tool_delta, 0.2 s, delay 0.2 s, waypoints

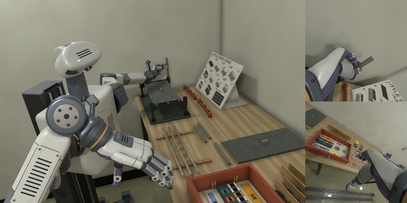R -67 388 428, 6 100 1, 100 -6 -2, 96, tips 15 -12 123, 21 106 124, 4 106 125, -13 107 122, -28 104 102. L 40 555 1772, 92 1 38, 38 -1 -92, 9, tips 19 -35 123, 24 -59 125, 6 -59 124, -10 -43 56, -22 -42 51. Base. Camera 1572, -5 42 90, 99 11 0

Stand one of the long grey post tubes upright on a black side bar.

R499500501 L484500500500499501491t505452467i495528485m499525485r500501499l501501501 B500500500
